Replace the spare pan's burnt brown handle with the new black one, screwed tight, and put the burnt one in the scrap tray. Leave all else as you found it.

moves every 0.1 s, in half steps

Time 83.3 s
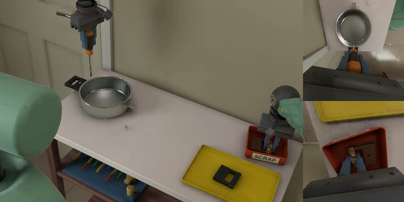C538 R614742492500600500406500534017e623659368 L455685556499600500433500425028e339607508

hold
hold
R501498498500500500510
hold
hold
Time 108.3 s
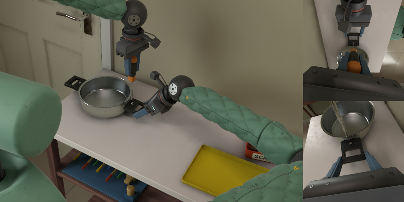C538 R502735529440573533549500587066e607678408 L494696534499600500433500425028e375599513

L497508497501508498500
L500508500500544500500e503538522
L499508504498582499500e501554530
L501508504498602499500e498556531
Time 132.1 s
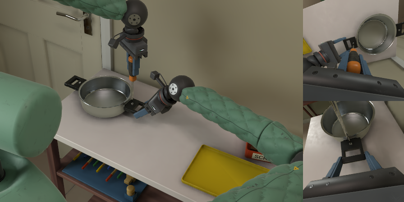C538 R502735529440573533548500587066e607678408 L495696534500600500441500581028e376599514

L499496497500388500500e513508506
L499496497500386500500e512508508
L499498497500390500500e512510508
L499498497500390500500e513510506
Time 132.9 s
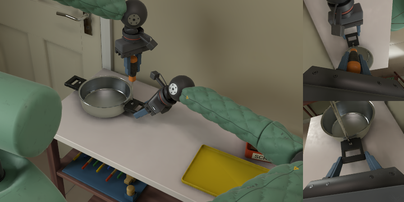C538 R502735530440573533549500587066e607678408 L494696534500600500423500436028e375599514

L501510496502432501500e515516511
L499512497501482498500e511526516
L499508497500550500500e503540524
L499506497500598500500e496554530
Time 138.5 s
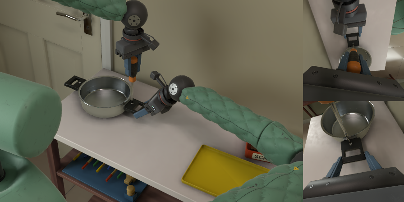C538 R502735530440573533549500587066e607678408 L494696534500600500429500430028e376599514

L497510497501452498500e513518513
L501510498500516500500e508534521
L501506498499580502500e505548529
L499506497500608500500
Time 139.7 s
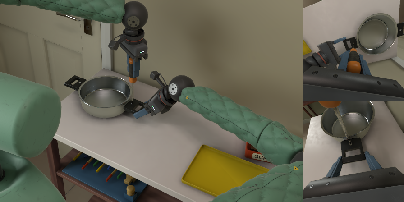C538 R502735529440573533549500587066e607678408 L495697534500600500459500591028e371618523

L501506498500616500500e507542517
L502506494502612501500
L502506494502608501500e508536515
L499506496500608500500e509526511
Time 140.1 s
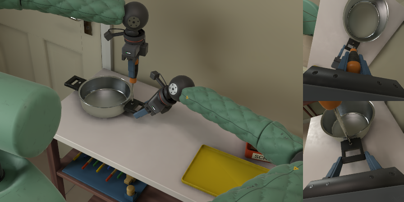C538 R502735529440573533549500587066e607678408 L495697534500600501537500593028e370624525

L498506499498610499500
L499506497500614500500
L499506497500614500500e509532511
L500506494502616501500
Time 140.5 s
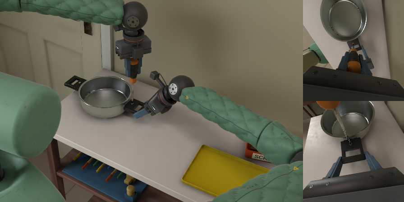C538 R502735529440573533549500587066e607678408 L495697534500600500594500535028e369627526

L499508497500614500500
L499506497500614500500e513512506
L499506497500612500500
L499506496502612501500
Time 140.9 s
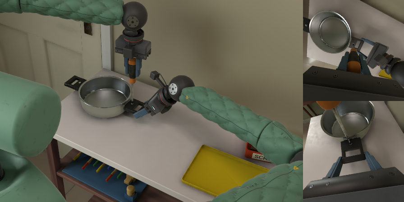C538 R502735530440573533549500587066e607678408 L494697533500600500589500454028e369628526

L499508497500580500500e511510504
L499506497500538500500
hold
hold
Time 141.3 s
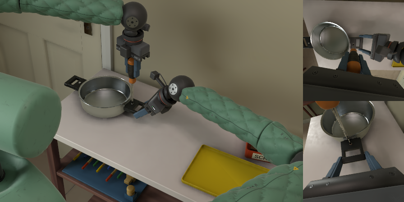C538 R502735530440573533549500587066e607678408 L494697533500600500574500433028e368628526

hold
L501498496e514500502
L501490496500494500500e516478495
L501490496500462500500e518464489
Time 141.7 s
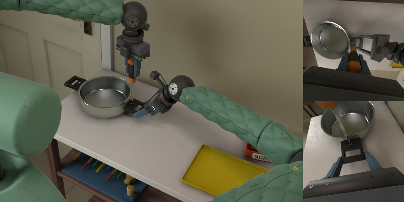C538 R502735530440573533548500588066e607678408 L494697533500600500578500437028e369625525

L501490496500428500500
L501494498500408500500
L502494501500400500500e520480496
L501496498500398500500
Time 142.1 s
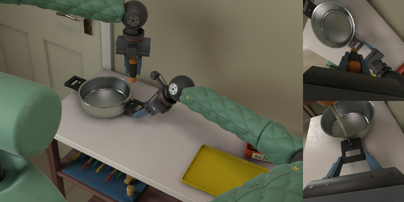C538 R502735530440573533549500587066e607678408 L495696534500600500600500502028e370618522

L501496498500394500500e521480494
L501498498500396500500
L500496500500394500500
L501496498502394501500e523478493
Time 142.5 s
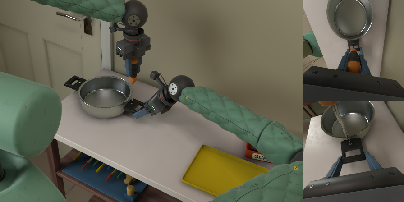C538 R502735530440573533549500587066e607678408 L495696534500600500569500572028e372611520

L501496496502398501500e519496500
L501498498500398500500
L499496502498396499500e521484494
L500494500500394500500
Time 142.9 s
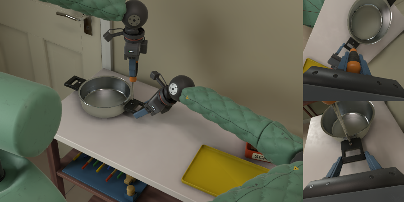C538 R502735530440573533548500587066e607678408 L495696534500600500499500600028e374606517

L499496497500394500500
L499496497500396500500e524480491
L499496497500394500500e517496499
L496498499500394500500e513506504
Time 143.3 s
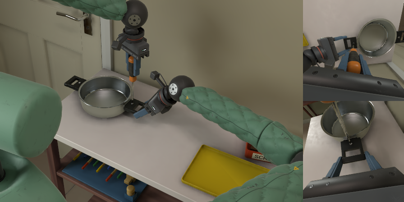C538 R502735529440573533549500587066e607678408 L495696534500600500429500571028e376600514

L496498499500394500500e513510506
L499496497500392500500e512510508
L499496496500394500500e515510507
L499496496500394500500e513508506
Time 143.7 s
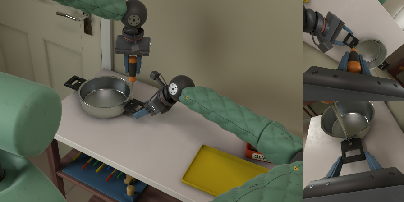C538 R502735530440573533549500587066e607678408 L494696534500600500400500499028e376599514

L499498497500392500500e513510506
L499496496502396501500e512510508
L500496494502396501500e512510508
L501498496500420500500e514510509
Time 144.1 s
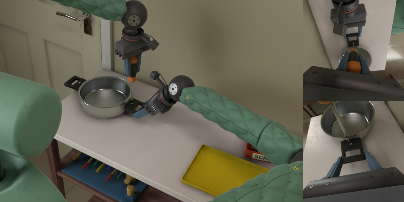C538 R502735530440573533549500587066e607678408 L494696534500600500429500430028e375599514

L501504498500464500500
L501506498
L499508496
L499508496500500500500
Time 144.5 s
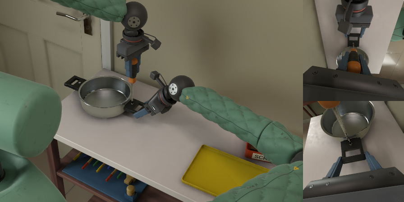C538 R502735529440573533549500587066e607678408 L494697534500600501435500424028e376599514

L499508497
hold
hold
hold
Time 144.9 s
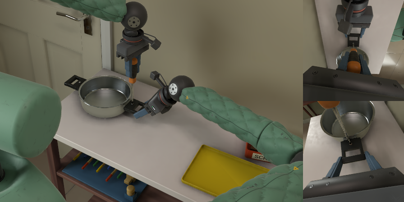C538 R502735530440573533549500587066e607678408 L494698534500600500435500424028e376599514

L499508497500544500500
L498508499500588500500e499550529
L498508499500606500500e496558532
L497508501498608499500e497556528
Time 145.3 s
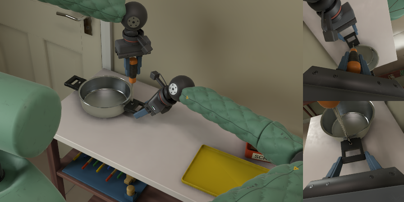C538 R502735529440573533549500587066e607678408 L494697534500600501403500474028e374605517

L499508497500608500500e502552526
L499508497500608500500e504548525
L503508499499608502500e507546523
L503508499499608502500e508546521
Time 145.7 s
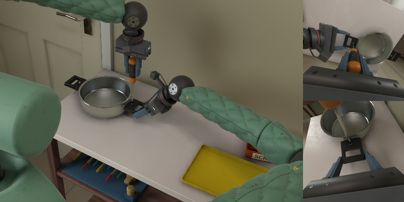C538 R502735529440573533549500587066e607678408 L495697534500600500414500551028e372613521

L501508498500608500500e506546521
L499508497500606500500e504542518
L499506497500608500500e507540517
L501508498500608500500
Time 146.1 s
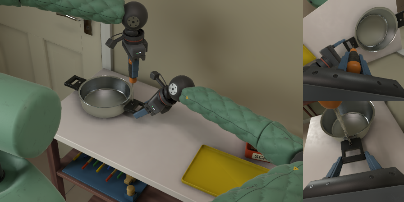C538 R502735530440573533549500587066e607678408 L495697534500600500475500597028e370619523

L499508497500608500500e510536516
L501508496500608500500e507540517
L499506497500606500500e508538515
L499508496500604500500e513508504
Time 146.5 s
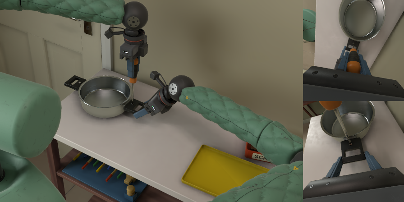C538 R502735530440573533549500587066e607678408 L495698534500600500551500586028e370625525

L499508496500604500500e514502502
L499506496502604501500e513514506
L499506496500606500500
L499508496500606500500e511504504
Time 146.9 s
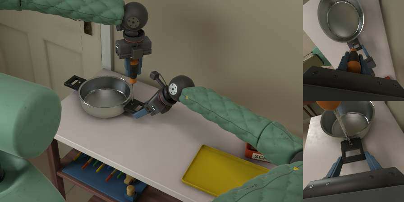C538 R502735530440573533549500587066e607678408 L495698534500600500596500527028e370625525

L499506496500604500500e511502504
L497506497500606500500
L498506499498608499500
L498506499498604499500e511508504
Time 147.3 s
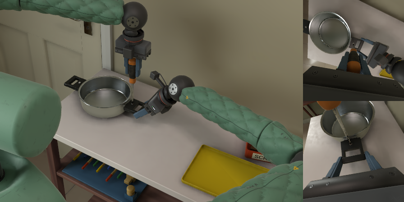C538 R502735530440573533549500587066e607678408 L494698534500600500588500452028e369625525

L499506496500574500500
L500506494502534501500
hold
hold
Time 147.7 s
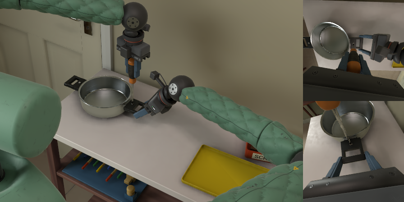C538 R502735529440573533549500587066e607678408 L494698533500600501574501433028e369623525

L499498497498502499500e513494500
L499490497498496499500e518472491
L501490496500464500500e521462488
L501490496500428500500
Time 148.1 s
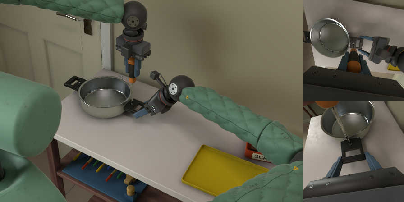C538 R502735530440573533549500587066e607678408 L494697533500600500585500448028e370617522

L501494496500408500500
L501496498500398500500
L503496497502396501500
L501496498502398501500e520492498
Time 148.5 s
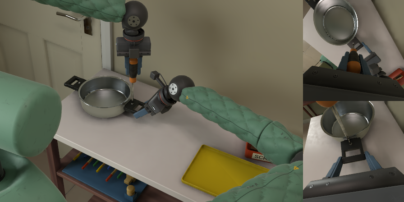C538 R502735530440573533549500587066e607678408 L495697533500600500598500519028e372609519

L501496498500398500500
L499498502498396499500e520492498
L500494500500396500500
L498496499500394500500
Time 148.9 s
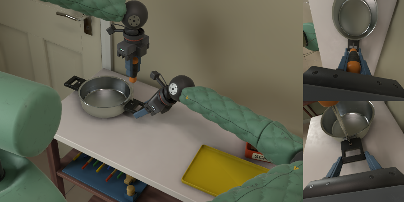C538 R502735530440573533549500587066e607678408 L495697534500600500556500583028e374605517

L501496496502396501500e527476488
L501496498500394500500e524492497
L500496500500394500500e516502503
L498498499500394500500e513508506
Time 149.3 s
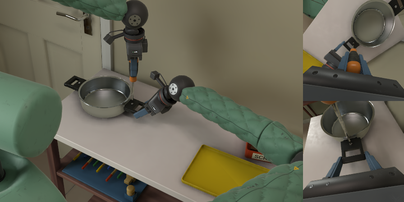C538 R502735530440573533549500587066e607678408 L495696534500600500480500598028e376600514

L496498499500396500500e513510506
L498496499500394500500e512510508
L499496497500394500500e512510508
L499498497500396500500e513508506
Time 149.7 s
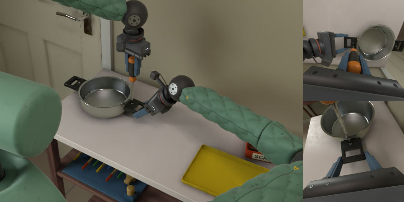C538 R502735530440573533549500587066e607678408 L494697534500600500416500554028e376600514

L499498497500396500500e513510506
L499496497500396500500e513510506
L499496497500396500500e513508506
L499496496500394500500e512508508
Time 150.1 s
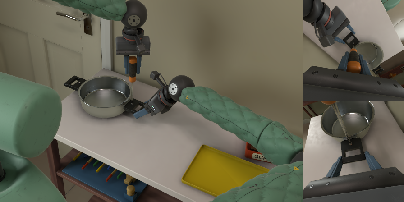C538 R502735530440573533549500587066e607678408 L494697534500600500401500489028e376599514

L500496494502394501500e512510508
L500496494502394501500e512510508
L497500495501420498500e512512508
L499502497501462498500
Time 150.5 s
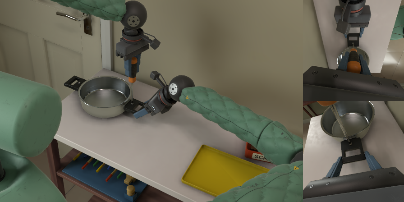C538 R502735530440573533549500587066e607678408 L494697534500600500434500425028e375599514

L499506497
L499508496
L499508497
hold
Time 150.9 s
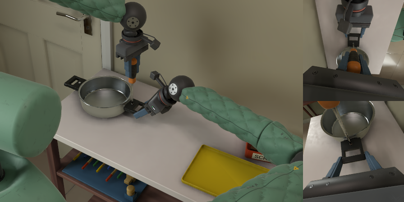C538 R502735529440573533549500587066e607678408 L494698534501600501435501424028e375599514

hold
L499508497
L501508498499510502500
L501508498499548502500e510536522
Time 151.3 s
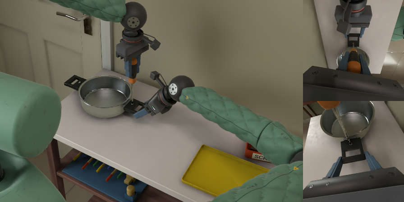C538 R502735529440573533549500587066e607678408 L494698534500600500430500428028e376600514

L501508498499586502500e503550528
L497508501498606499500e496556530
L497508501498608499500e497554528
L499508497500606500500e502550526
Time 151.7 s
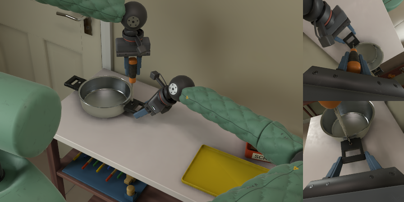C538 R502735530440573533549500587066e607678408 L494698534500600500400500496028e373608518

L501508498500606500500e505548523
L499508497500608500500e508546521
L499508497500608500500e506546521
L498508499500610500500e508544521
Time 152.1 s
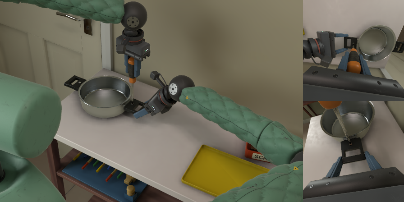C538 R502735529440573533549500587066e607678408 L494698534501600500427500568028e371615521

L503508499499606502500e510542520
L503508497501608503500e513540519
L502508494502610501500e510538516
L499508496500606500500e506538515
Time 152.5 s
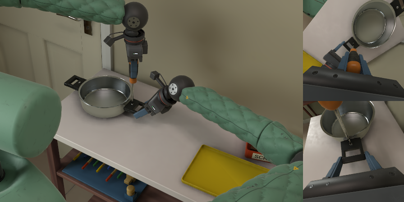C538 R502735530440573533549500587066e607678408 L495698534500600501497499600028e370621524

L499508497500606500500e508540515
L499508497500606500500e508538515
L499508496500604500500e513506504
L499508497500606500500e516498501
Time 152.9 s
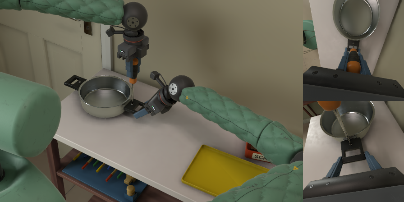C538 R502735530440573533549500587066e607678408 L495698534500600500567500574028e369624525

L501506496499608502500e515514507
L499508497500606500500
L499508497500602500500e512500502
L497508497500604500500e512502502
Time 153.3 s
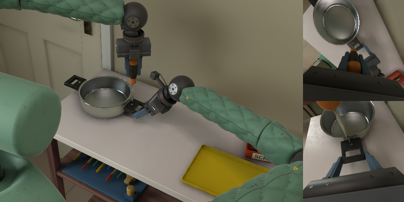C538 R502735529440573533549500587066e607678408 L495698534500600500600500507028e370624525

L498506493502606501500e511524510
L499508497500608500500
L500508500497602501500e514500502
L499508497500572500500e515490499
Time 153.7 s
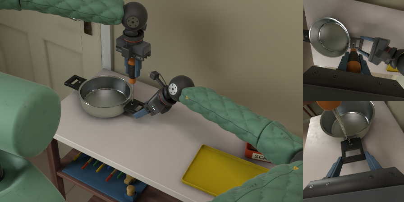C538 R502735529440573533549500587066e607678408 L495698534500600500579500439028e369624525

hold
L499508497500510500500
hold
hold
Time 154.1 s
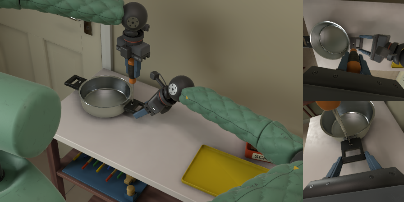C538 R502735529440573533549500587066e607678408 L494698533500600500575500434028e370623524

L499504496500502500500e514502502
L499502496500498500500e515490499
L499496496500498500500e516484495
L499490496e516484495
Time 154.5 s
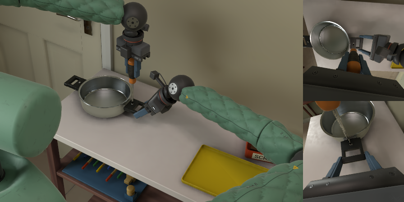C538 R502735530440573533548500588066e607678408 L494698533500600501576500435028e370619523

L499488496e515490499
L499490496500496500500
L501496498500464500500
L501496498500424500500
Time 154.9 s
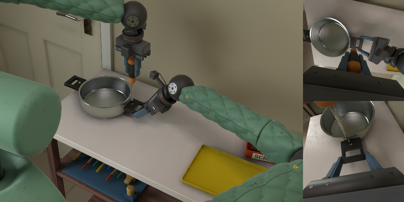C538 R502735530441573533548500587066e607677409 L494697533500600500587500450028e370616522

L503496499500402500500
L503496499500394500500e523480493
L501496498500396500500
L500496500500398500500e519496500
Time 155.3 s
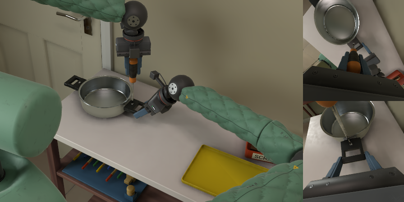C538 R502735530441573533549500587066e607678408 L495697534500600500597500525028e372610519

L501496498500398500500
L501498498500398500500e525486496
L501498496502426501500
L499502497500466500500
